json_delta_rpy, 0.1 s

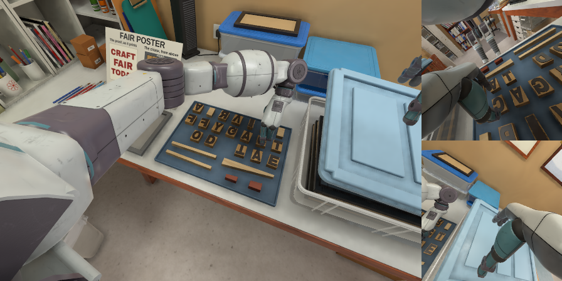R 651 -168 1199, 0 0 -100, 100 0 0, 119, tips 21 -14 152, 30 130 154, 6 130 155. L 694 94 855, -3 0 -100, 98 19 -3, 37, tips 22 -19 153, 21 -97 155, 8 -54 93. Camera 163 37 1466, 52 30 -80, 50 -87 0

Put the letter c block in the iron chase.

{"right": {"position": {"x": 0.0, "y": 0.1, "z": 0.0}}, "left": {"position": {"x": 1.9, "y": 1.1, "z": -7.7}}}
